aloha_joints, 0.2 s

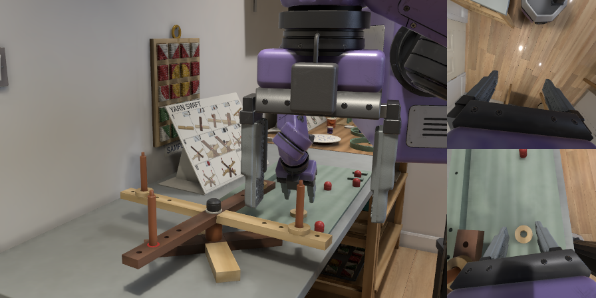R joints 89 58 39 136 -88 -111 50, 225 -326 68, -14 -55 -82, -97 26 0, 56. L joints 115 120 92 127 25 158 -163, 260 500 354, 0 0 -100, -98 21 0, 94. Torso joints 826. Base. Camera 295 887 490, 11 -96 -24, -99 -11 0
[2.011, 2.100, 1.604, 2.224, 0.443, 2.760, -2.848, 1.00, 1.553, 1.020, 0.686, 2.375, -1.529, -1.944, 0.866, 0.60, 0.826, 0.000, 0.000, 0.000]

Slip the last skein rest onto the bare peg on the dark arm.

[2.011, 2.098, 1.603, 2.223, 0.443, 2.760, -2.848, 1.00, 1.511, 0.991, 0.691, 2.333, -1.565, -1.906, 0.856, 0.60, 0.826, 0.000, 0.000, 0.000]
